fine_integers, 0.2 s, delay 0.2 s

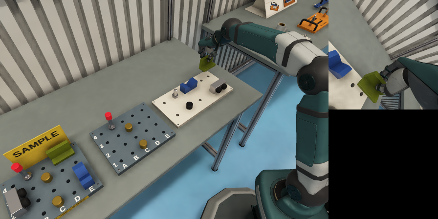R 283 -590 135, -19 -14 -97, 62 -79 0, 7, tips 16 34 124, 24 57 126, 7 57 125. Base. Camera 504 227 733, -2 -65 -76, -100 3 1
28288,-58956,13485,28793,9933,-3463,721,1589,3445,12402,2431,5671,12562,670,5660,12544,0,0,0

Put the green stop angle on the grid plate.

28264,-58962,19067,28795,9954,-3440,41,1780,5925,11330,2129,4357,12050,552,4470,11954,3,-1,1
